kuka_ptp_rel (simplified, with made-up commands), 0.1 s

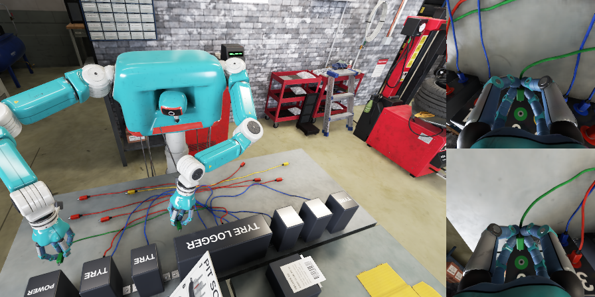R joints 51 72 -68 92 79 -64 -10, 476 -432 913, 13 0 -99, 74 67 9, 12, tips 0 -11 121, 9 0 120, 0 15 123, -16 0 123. L joints 62 7 -62 70 56 -74 25, 474 -80 914, 14 -28 -95, -71 65 -29, 12, tips 0 10 121, 9 0 120, 0 -15 123, -15 0 123. Torso joints 545. Base. Camera 960 -128 1591, -74 30 -60, 34 94 6

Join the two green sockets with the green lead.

R: PTP_REL {A1 0.32, A2 -0.58, A3 0.04, A4 -0.91, A5 0.12, A6 -0.26, A7 -0.40}
R: GRIP(0.0)
L: PTP_REL {A1 0.32, A2 -0.28, A3 0.26, A4 -1.36, A5 0.38, A6 0.34, A7 -0.98}
L: GRIP(0.0)
